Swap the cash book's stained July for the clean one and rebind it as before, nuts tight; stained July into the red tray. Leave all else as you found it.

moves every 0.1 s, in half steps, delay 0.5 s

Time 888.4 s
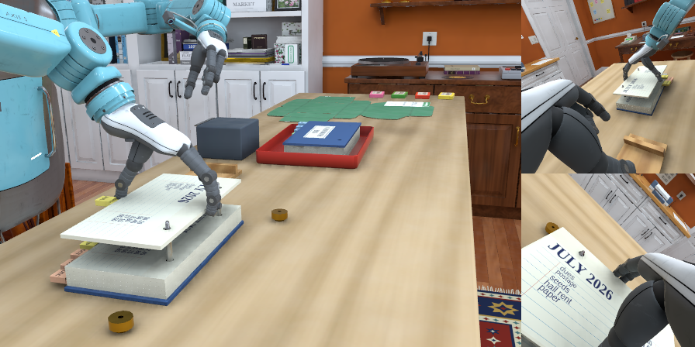C517 R470563429501600501595500468096t516475617i521615619m505615620e401496381 L473537520468586461449519584042t515492624i515414625m506456574e438502619

R500504500
R500504500
hold
hold
hold
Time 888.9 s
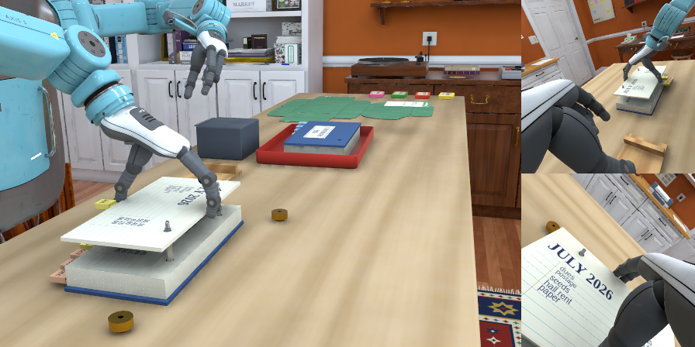C517 R470564429502600501595499468096t516475617i521615619m505615620e401496381 L473537520468586461449519584042t515492624i515414625m506456574e438502619

R500506500
R500512500500498502500
R500520500
R500524500t498514505
R500524500
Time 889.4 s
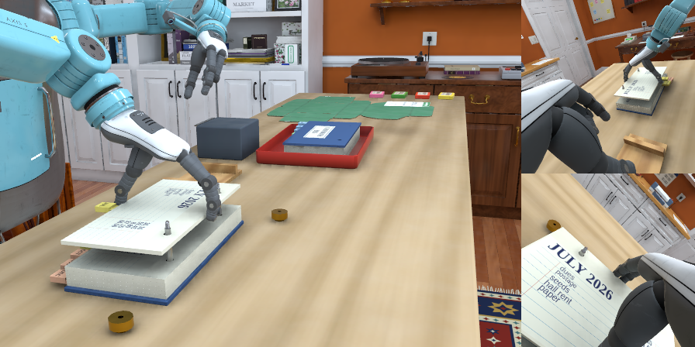C517 R470565429502600500595499468096t516475617i521615619m505615620e401496381 L473537520468586461449519584042t515492624i515414625m506456574e438502620

R500518500
R500510500
R500506500
hold
hold
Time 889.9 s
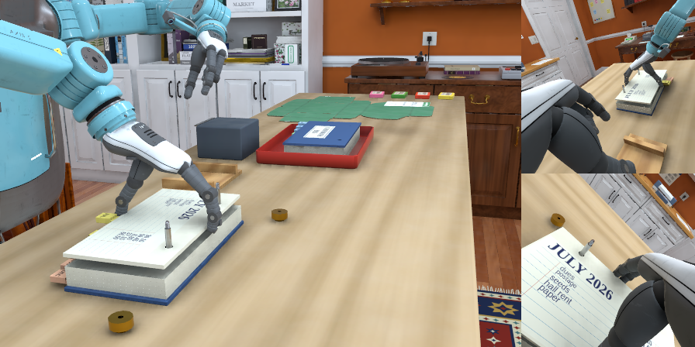C517 R470570429501600501595499469096t515475617i521615619m505615620e402499381 L473537520468586461449519584042t515492624i515414625m506456574e438502620

hold
Rt497507503i500492503m500496501
Rt501500500i500500501m500500501
R500500500t498499499i500501499m500501499
Rt499498499i500501499m500501499
Rt500498498i500501498m500501498
Rt498498498i500502498m500502498
Rt500493493i500508493m500509492
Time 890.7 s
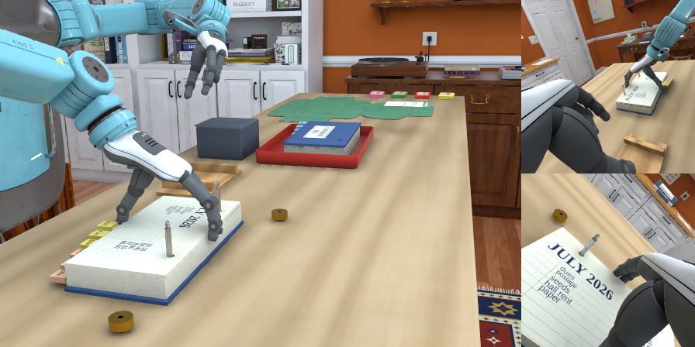C517 R470572429501600501595499469096t515475617i521615619m505616620e402501381 L473537520468586461449519584042t515492624i515414625m506456574e438502620

Rt501492492i500512490m500513489
Rt502494494i500509492
Rt501497497i500505496m500505496
hold
hold
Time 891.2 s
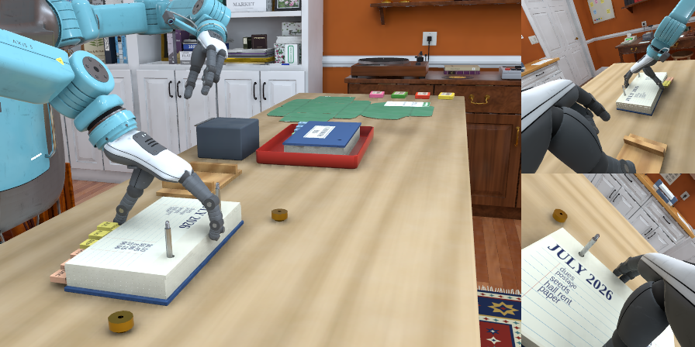C517 R470572429501600501595499469096t514472614i521618616m505618619e402501381 L473537520468586461449519584042t515492624i515414625m506456574e438502620

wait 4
R500498500
R500492500
R500474500
R500454500e491470497
R500432500e490458500
R500414500e486450500
